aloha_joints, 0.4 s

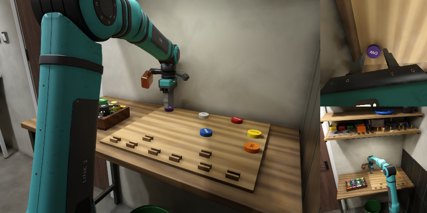R joints -7 12 96 0 72 -88, 764 91 41, 0 0 -100, -100 -10 0, 55. Camera -65 -295 331, 84 44 -31, 46 -89 -2
[-0.129, 0.211, 1.668, 0.002, 1.257, -1.539, 0.50]

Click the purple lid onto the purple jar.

[-0.129, 0.219, 1.690, 0.001, 1.230, -1.539, 0.50]
